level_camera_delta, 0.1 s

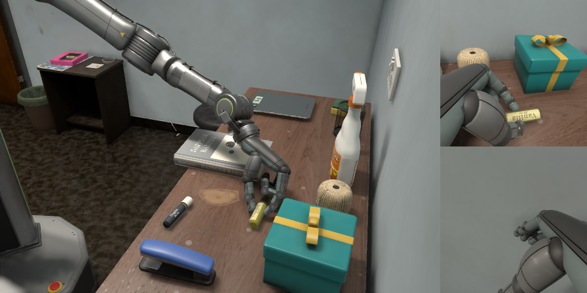R -764 265 196, 78 14 -61, -61 -3 -79, 114, tips 18 -13 147, 25 124 148, 5 125 149, -15 125 145, -33 123 122. L 89 551 629, -21 78 -60, -94 0 33, 7, tips 17 -36 147, 20 -71 148, 8 -52 82, -11 -48 73, -25 -47 65. Camera 574, 0 53 85, 100 0 0

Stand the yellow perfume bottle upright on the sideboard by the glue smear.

R500500500500500500500 L501484500500500500493t502483495i502515495m500500496r499499497l500500497
